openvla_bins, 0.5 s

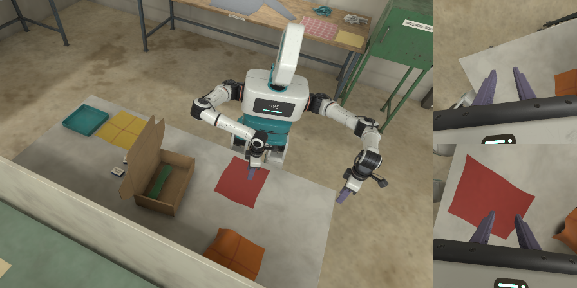R 169 146 1439, -8 65 76, -8 75 -65, 48. L 542 227 1233, -7 65 75, -56 60 -57, 40. Base. Camera 1327, 7 -65 -75

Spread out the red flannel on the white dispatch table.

128 128 128 128 128 128 96 128 128 128 128 128 128 80 128 128 74
